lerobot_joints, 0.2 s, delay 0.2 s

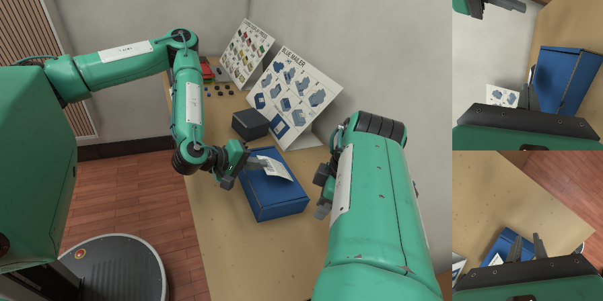R joints 111 31 -108 80 -72 86 -89, 682 -186 163, 1 0 -100, -71 -71 -1, 24. L joints 100 16 -109 118 22 -92 21, 615 -14 143, 95 -2 -32, -32 0 -95, 0. Torso joints 529. Base. Camera 365 -372 573, 27 68 -68, 95 -29 8
{"right_j1.pos": 110.9, "right_j2.pos": 30.5, "right_j3.pos": -107.9, "right_j4.pos": 79.7, "right_j5.pos": -71.8, "right_j6.pos": 86.2, "right_j7.pos": -89.2, "right_grip.pos": 22, "left_j1.pos": 100.2, "left_j2.pos": 15.7, "left_j3.pos": -109.1, "left_j4.pos": 117.7, "left_j5.pos": 21.6, "left_j6.pos": -92.0, "left_j7.pos": 21.3, "left_grip.pos": 0, "t1.pos": 529.1, "forward.pos": 0.0, "left.pos": 0.0, "turn_left.pos": 0.0}

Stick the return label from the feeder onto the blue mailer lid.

{"right_j1.pos": 110.3, "right_j2.pos": 29.2, "right_j3.pos": -107.4, "right_j4.pos": 79.0, "right_j5.pos": -71.9, "right_j6.pos": 86.2, "right_j7.pos": -91.7, "right_grip.pos": 22, "left_j1.pos": 96.9, "left_j2.pos": 15.0, "left_j3.pos": -111.3, "left_j4.pos": 116.9, "left_j5.pos": 17.7, "left_j6.pos": -92.2, "left_j7.pos": 23.0, "left_grip.pos": 0, "t1.pos": 529.1, "forward.pos": 0.0, "left.pos": 0.1, "turn_left.pos": 0.0}
